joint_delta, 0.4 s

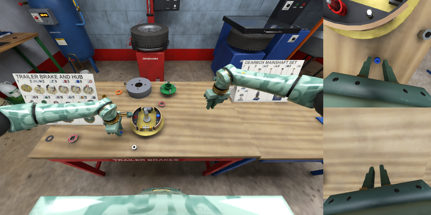R joints 89 43 -102 81 -118 87 4, 536 -282 107, 0 0 -100, 16 -99 0, 16. L joints 77 47 -103 103 -132 80 -51, 425 238 21, 0 0 -100, -100 -2 0, 32. Torso joints 370. Base. Head 0 50. Camera 132 0 582, 64 0 -77, 0 -100 0

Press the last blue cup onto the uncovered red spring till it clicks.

L491497499494495490504500 B500500500
